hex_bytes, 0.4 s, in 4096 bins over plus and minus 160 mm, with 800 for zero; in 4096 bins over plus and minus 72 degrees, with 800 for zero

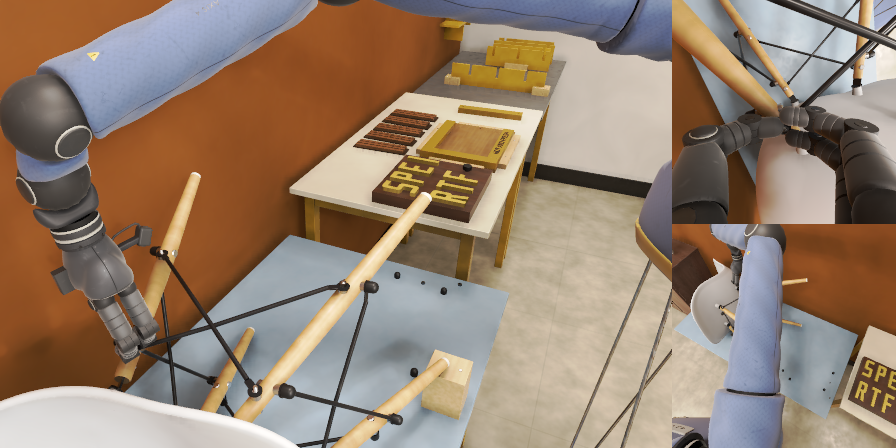R -295 535 562, 14 99 -1, 69 -10 -71, 0, tips 0 -12 158, 15 4 157, -15 13 161. Base. Camera 889, 0 51 86, 100 0 0

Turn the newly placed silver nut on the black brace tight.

7E584280578E78BC73FFF800800800800800800800800800800800800
